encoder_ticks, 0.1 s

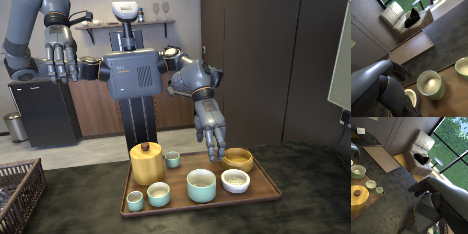R joints 78 72 -33 91 -104 97 -148, 570 -214 362, 0 0 -100, 100 0 0, 96, tips 17 -13 122, 29 106 123, 6 107 125, -18 107 121. L joints 67 38 -50 78 46 -76 48, 742 123 135, -1 0 -100, -100 -1 1, 93, tips 17 8 123, 29 -101 125, 6 -102 125, -13 -40 67. Torso joints 545. Camera 1235 -99 453, -89 24 -38, 29 95 -7
2932,2871,1675,3089,869,3149,368,96,17,-13,122,29,106,123,6,107,125,-18,107,121,2809,2480,1475,2937,2568,1180,2598,93,17,8,123,29,-101,125,6,-102,125,-13,-40,67,545

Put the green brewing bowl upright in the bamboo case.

2932,2871,1675,3089,870,3149,368,96,17,-13,122,29,106,124,6,107,125,-18,107,121,2839,2408,1447,2825,2550,1229,2591,94,17,8,123,29,-101,125,6,-102,125,-13,-41,66,545
